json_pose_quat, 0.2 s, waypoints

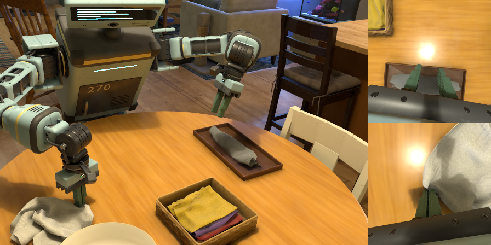R 612 -283 13, 1 0 -100, 39 -92 1, 2. L 556 220 176, 1 -35 -94, -98 16 -7, 35. Base. Camera 1450 -469 717, -75 47 -47, 51 86 5
{"right": {"position": [0.612, -0.283, 0.013], "rotation": [0.002, 0.980, 0.199, 0.005], "gripper": 0.002}, "left": {"position": [0.556, 0.220, 0.176], "rotation": [0.111, 0.633, -0.754, 0.138], "gripper": 0.035}, "base": [0.000, 0.000, 0.000]}

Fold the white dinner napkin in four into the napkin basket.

{"right": {"position": [0.611, -0.284, 0.010], "rotation": [0.002, 0.979, 0.201, 0.006], "gripper": 0.000}, "left": {"position": [0.558, 0.220, 0.176], "rotation": [0.104, 0.633, -0.754, 0.138]}}
